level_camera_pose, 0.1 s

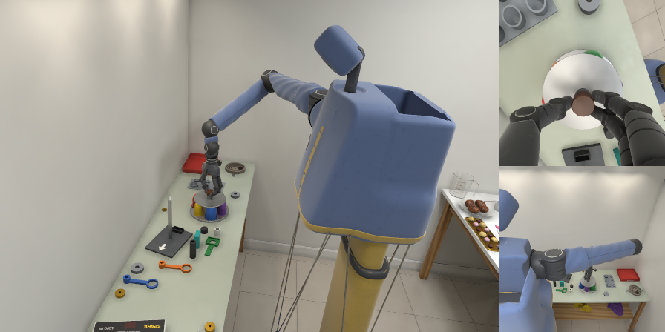R -130 1065 1750, 0 100 0, 80 0 -60, 28, tips 0 -26 177, 15 25 178, -15 24 178. Base. Camera 1979, 4 46 89, 100 -8 0
R468766687500600500580500440028t500500500i500500500m500500500 B500500500

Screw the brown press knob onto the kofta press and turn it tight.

R468766687500600500551500414013t500520492i500486495m500487496
